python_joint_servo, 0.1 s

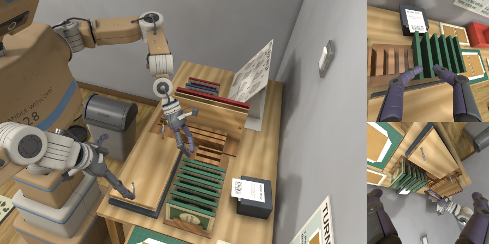R joints 109 38 -86 119 -59 7 45, 400 -77 287, 25 57 -79, -73 64 24, 126, tips 0 -97 131, 0 96 132. L joints 99 33 -104 101 -45 -19 -114, 544 133 180, 57 -34 -75, -6 -92 38, 20, tips 0 18 146, 0 -18 147. Torso joints 508. Base. Camera 680 -473 914, -19 69 -69, 94 32 6
right.servo_j([1.894, 0.672, -1.501, 2.077, -1.033, 0.119, 0.778])
right.gripper.move(0.126)
right.move_thumb(0.000, -0.097, 0.131)
right.move_index(0.000, 0.096, 0.132)
left.servo_j([1.733, 0.574, -1.819, 1.754, -0.780, -0.332, -1.985])
left.gripper.move(0.020)
left.move_thumb(0.000, 0.018, 0.146)
left.move_index(0.000, -0.018, 0.147)
torso.move(0.508)
base.move(0.000, 0.000, 0.000)

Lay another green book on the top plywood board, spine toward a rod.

right.servo_j([1.915, 0.674, -1.512, 2.122, -1.031, 0.070, 0.547])
right.move_thumb(0.000, -0.096, 0.130)
left.servo_j([1.735, 0.441, -1.873, 1.599, -0.832, -0.335, -2.073])
